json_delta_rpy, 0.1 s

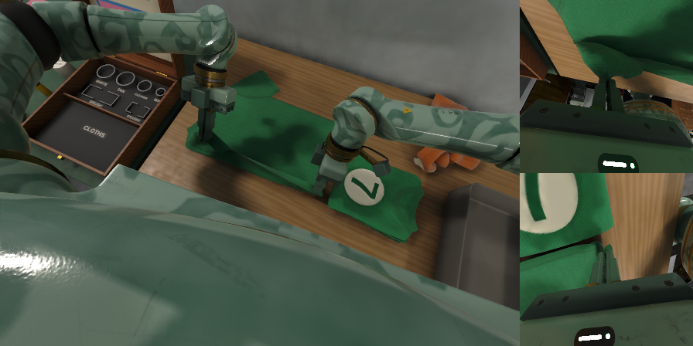R 322 -63 57, -36 2 -93, -93 6 36, 3. L 340 243 106, -58 3 -81, -5 -100 0, 5. Base. Head 20 69. Camera 124 19 554, 34 12 -93, 34 -94 0

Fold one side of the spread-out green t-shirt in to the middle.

{"right": {"position": {"x": 3.9, "y": 0.0, "z": -0.7}, "rotation": {"roll": 0.0, "pitch": 1.7, "yaw": 0.0}, "grip": 0.05}, "left": {"position": {"x": 8.7, "y": -0.3, "z": -3.4}, "rotation": {"roll": -0.1, "pitch": 1.4, "yaw": 0.0}, "grip": 0.06}}
